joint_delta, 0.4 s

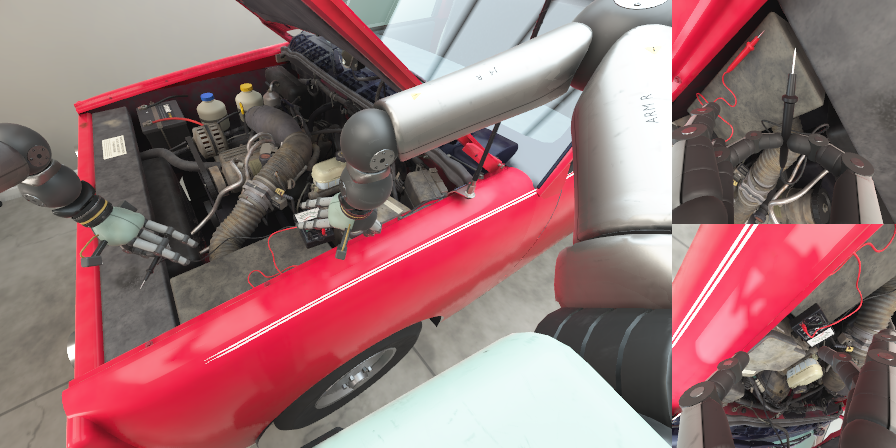R joints 119 44 -121 133 -73 -18 121, 498 -232 1170, 43 -10 -90, 55 82 17, 81, tips 0 -50 145, 23 99 132, 0 48 147, -23 103 129. L joints 95 27 -107 61 -72 31 5, 640 167 1118, -11 -34 -93, 51 79 -35, 3, tips 0 12 128, 23 -78 145, 0 -8 130, -23 -78 145. Torso joints 922. Base. Head -25 48. Camera 128 -34 1647, 60 -28 -74, -42 -91 0

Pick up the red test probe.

R496491503495501503502499t500501500i500504496m500500500r500500500 L465610609550508474699497t500492495i500500500m500512492r500500500 B500500500
